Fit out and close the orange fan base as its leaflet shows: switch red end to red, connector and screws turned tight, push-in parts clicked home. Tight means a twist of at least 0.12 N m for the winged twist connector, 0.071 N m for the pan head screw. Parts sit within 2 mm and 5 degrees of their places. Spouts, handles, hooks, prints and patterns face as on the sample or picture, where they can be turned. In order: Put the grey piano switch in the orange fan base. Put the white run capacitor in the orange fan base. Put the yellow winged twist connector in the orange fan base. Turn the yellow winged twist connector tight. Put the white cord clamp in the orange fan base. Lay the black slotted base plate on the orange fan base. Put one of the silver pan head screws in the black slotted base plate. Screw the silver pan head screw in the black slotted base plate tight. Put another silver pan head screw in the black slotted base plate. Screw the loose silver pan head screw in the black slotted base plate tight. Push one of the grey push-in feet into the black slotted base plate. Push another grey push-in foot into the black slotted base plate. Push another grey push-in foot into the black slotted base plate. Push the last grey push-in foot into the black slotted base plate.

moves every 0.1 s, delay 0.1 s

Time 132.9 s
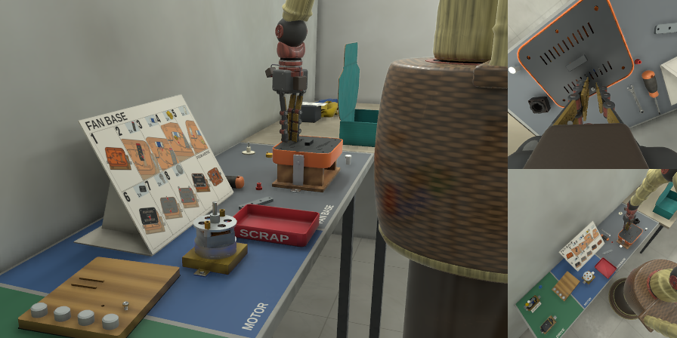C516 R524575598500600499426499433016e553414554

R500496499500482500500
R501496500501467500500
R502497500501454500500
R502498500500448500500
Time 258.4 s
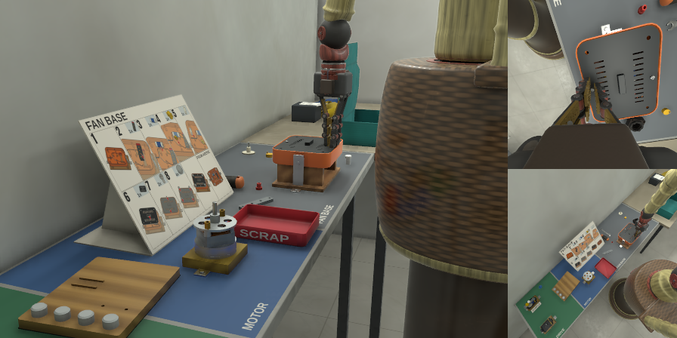C516 R551575587501600499421502562008e567408553

R498499501500538501500
R499499501500539501500
R499499501501539500500
R499499501501538500500
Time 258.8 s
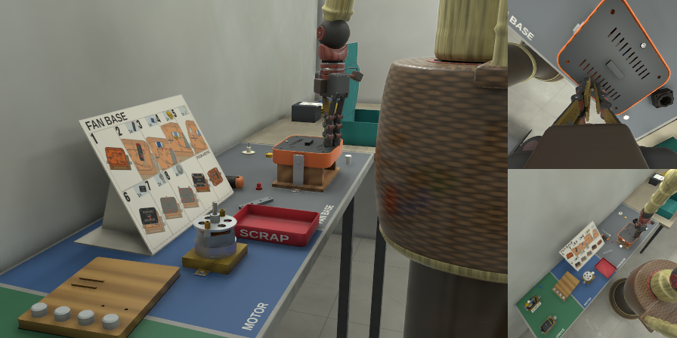C516 R551575587501600499465501594008e567408553

R500499501501537501500
R500499502500538501500
R500499502500538501500
R501499501501538500500
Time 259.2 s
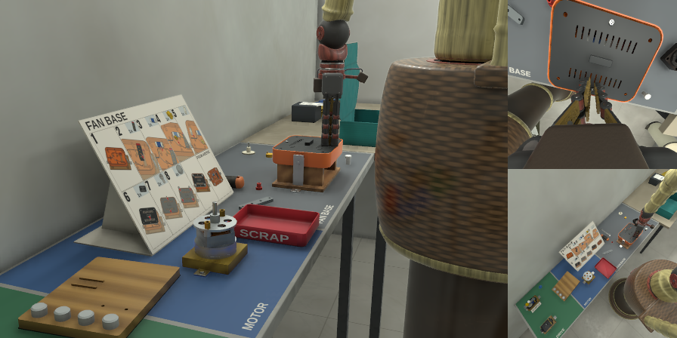C516 R551575588501600498519502598008e567409553

R501499501501538500500
R501499501501538500500
R502499501501537500500
R502499501501537500500
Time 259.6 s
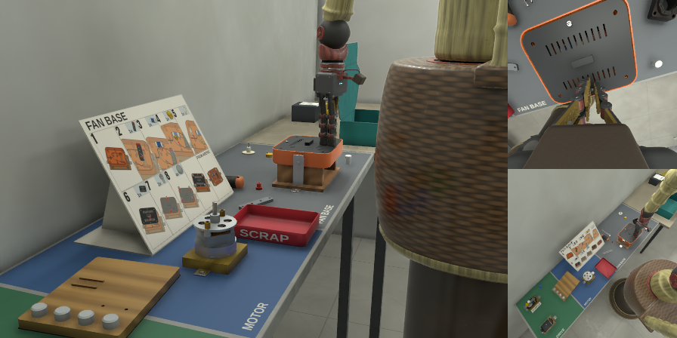C516 R551575589501600499568500573008e568409554

R502499500501537500500
R502499500501537500500
R502499500500537500500
R503499499500538500500
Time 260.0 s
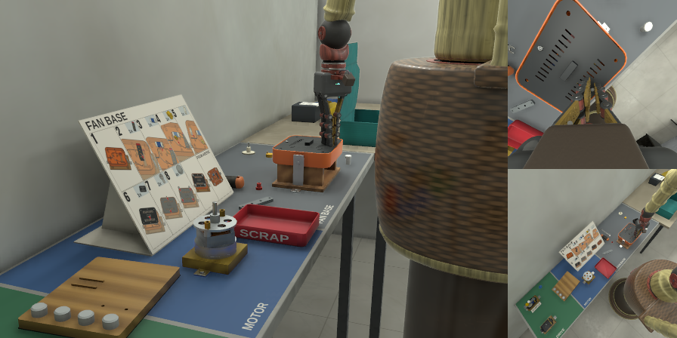C516 R552575590501600499596500528008e568409554

R503499499501538500500
R503499499501537500500
R502499498500537500500
R502499498500538500500
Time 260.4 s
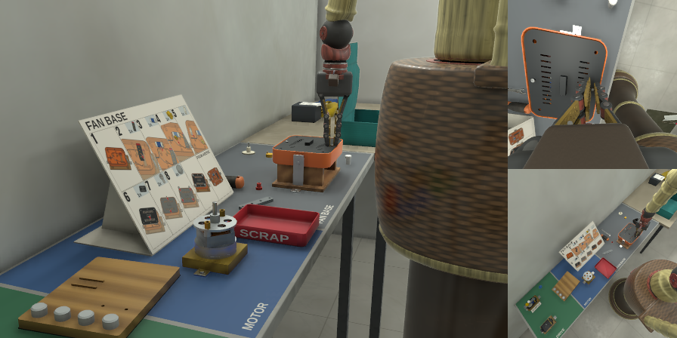C516 R553575590500600499598500480008e569409554

R502499498500538500500
R502499497500537500500
R502499497500537500500
R501499496500538500500
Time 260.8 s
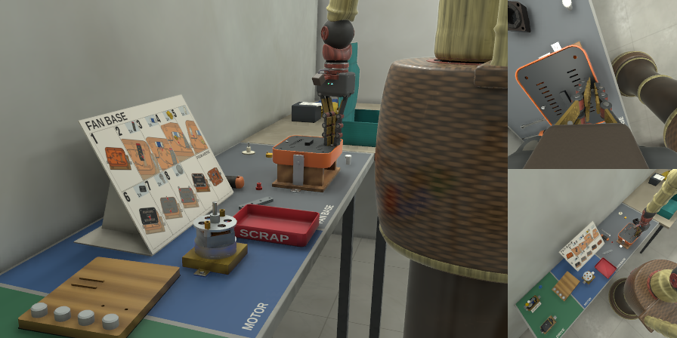C516 R554575589501600499569499427008e569409554

R501499496500539500500
R500499496500538500500
R500499496500538500500
R499499496500538501500
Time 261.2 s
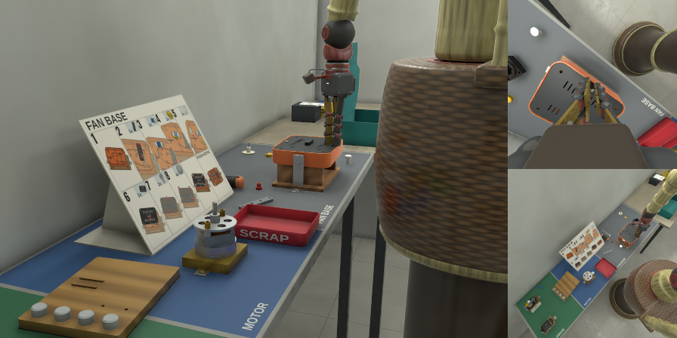C516 R555575588501600499520499402007e569408553

R498499496501538501500
R497499496501537500500
R496499497500537501500
R496499497500537501500
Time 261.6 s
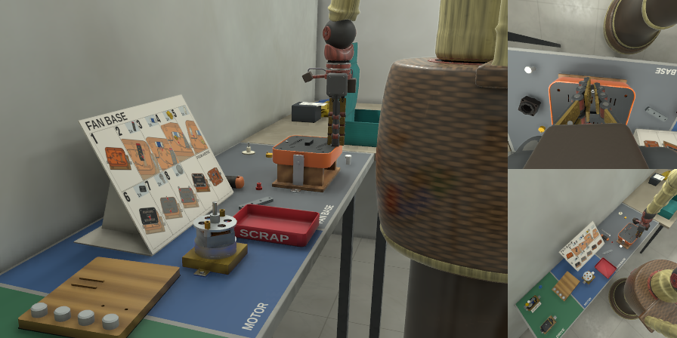C516 R555575587502600499466500406006e569408553

R495499498500534501500
R495499499501528501500
R495499500501519501500
hold
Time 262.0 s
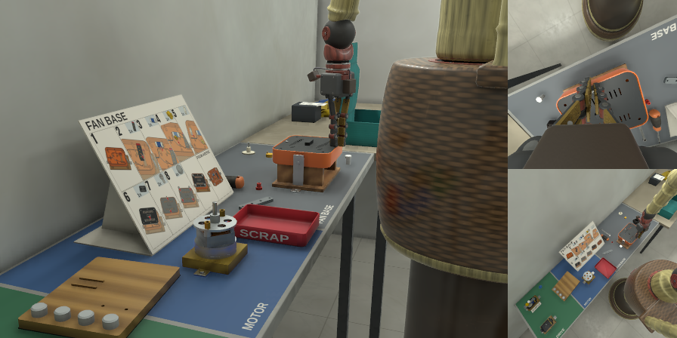C516 R555575586502600499428500431004e569408553

hold
R495499501501500502500
hold
hold
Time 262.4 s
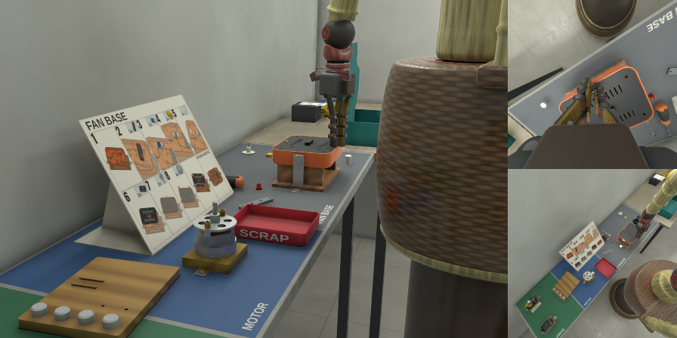C516 R555575586502600499425500434004e569408553

hold
R495499502501498501510
hold
hold
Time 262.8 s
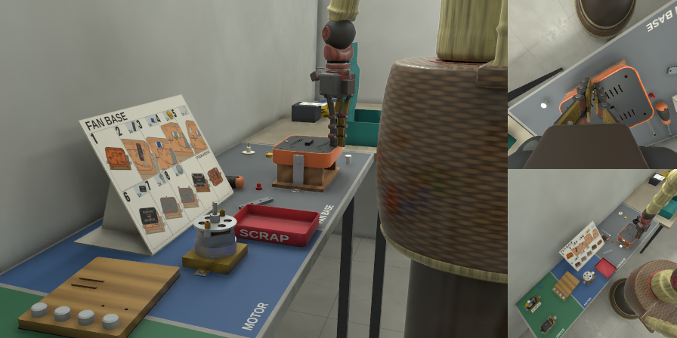C516 R555575586502600499425501434004e568408553

hold
hold
hold
hold
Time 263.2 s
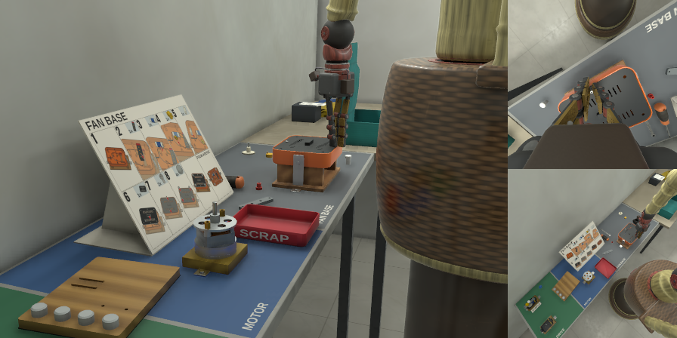C516 R554575585502600498425501434015e568408553

R498499504
R500498502
R503497500
R504496498
